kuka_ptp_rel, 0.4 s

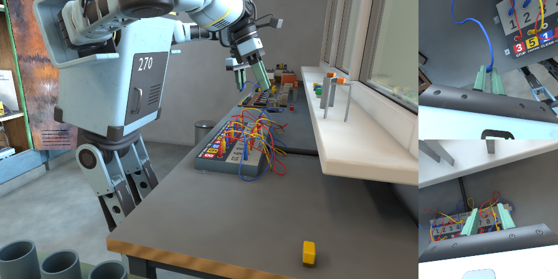R joints 117 38 -97 113 76 -80 78, 496 -142 243, 42 1 -91, -1 -100 -2, 41. L joints 116 65 -104 132 84 -86 29, 364 290 175, 12 7 -99, -60 -79 -13, 11. Torso joints 495. Base. Camera 558 -946 347, -25 92 -32, 96 26 2

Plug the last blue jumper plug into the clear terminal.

R: PTP_REL {A1 2.49, A2 -7.39, A3 2.78, A4 -22.08, A5 6.69, A6 -6.34, A7 -7.25}
L: PTP_REL {A1 -4.15, A2 -9.46, A3 4.16, A4 5.73, A5 -11.10, A6 7.12, A7 23.02}
L: GRIP(0.0)
